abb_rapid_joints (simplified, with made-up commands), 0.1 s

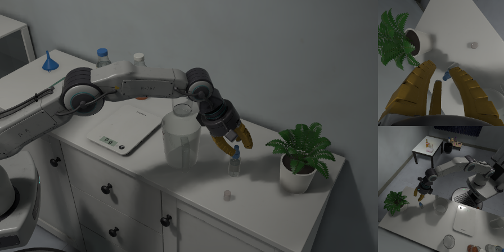R joints 3 54 45 51 -112, 742 -34 145, 50 -3 -86, -82 -33 -47, 34. Torso joints 399. Camera 407 -820 893, 18 76 -63, 97 -22 2
MoveAbsJ [2.9,54.2,45.0,50.5,-111.7], v10, fine, tool0;
g_MoveTo 34.4;
Set_torso [398.5];

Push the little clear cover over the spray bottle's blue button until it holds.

MoveAbsJ [4.3,52.0,50.0,48.2,-121.3], v200, fine, tool0;
g_MoveTo 34.0;
